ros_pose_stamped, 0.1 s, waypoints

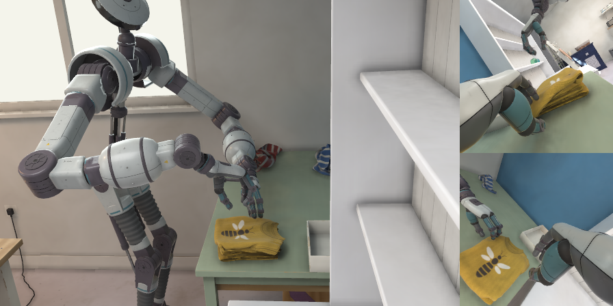R 596 -452 1010, 13 4 -99, 83 54 14, 30, tips 21 33 153, 30 84 155, 6 83 155. L 595 -216 834, 27 -55 -79, -36 70 -61, 52, tips 21 -22 153, 30 -94 155, 6 -95 154. Base. Camera 970 -1756 1685, -26 90 -35, 96 26 -7
right_pose: {position: {x: 0.5958, y: -0.4518, z: 1.0101}, orientation: {x: 0.476, y: 0.877, z: 0.051, w: 0.049}}
right_gripper: {position: 0.0303}
right_thumb: {thumb_x: 0.0214, thumb_y: 0.0326, thumb_z: 0.1531}
right_index: {index_x: 0.0296, index_y: 0.0835, index_z: 0.1551}
right_middle: {middle_x: 0.0058, middle_y: 0.0831, middle_z: 0.1548}
left_pose: {position: {x: 0.5946, y: -0.2165, z: 0.8342}, orientation: {x: -0.220, y: 0.920, z: -0.317, w: 0.071}}
left_gripper: {position: 0.0519}
left_thumb: {thumb_x: 0.0211, thumb_y: -0.0221, thumb_z: 0.1532}
left_index: {index_x: 0.0298, index_y: -0.0943, index_z: 0.1546}
left_middle: {middle_x: 0.0057, middle_y: -0.0945, middle_z: 0.1545}
base: {forward: 0.0000, left: 0.0000, turn_left: 0.000}

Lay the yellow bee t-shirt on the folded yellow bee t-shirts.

right_pose: {position: {x: 0.5955, y: -0.4523, z: 1.0097}, orientation: {x: 0.476, y: 0.877, z: 0.052, w: 0.049}}
right_gripper: {position: 0.0301}
right_thumb: {thumb_x: 0.0212, thumb_y: 0.0324, thumb_z: 0.1535}
right_index: {index_x: 0.0296, index_y: 0.0839, index_z: 0.1548}
right_middle: {middle_x: 0.0058, middle_y: 0.0846, middle_z: 0.1541}
left_pose: {position: {x: 0.5979, y: -0.2256, z: 0.8299}, orientation: {x: -0.222, y: 0.920, z: -0.315, w: 0.072}}
left_thumb: {thumb_x: 0.0213, thumb_y: -0.0228, thumb_z: 0.1532}
left_index: {index_x: 0.0298, index_y: -0.0945, index_z: 0.1546}
base: {forward: 0.0000, left: -0.0007, turn_left: 0.000}
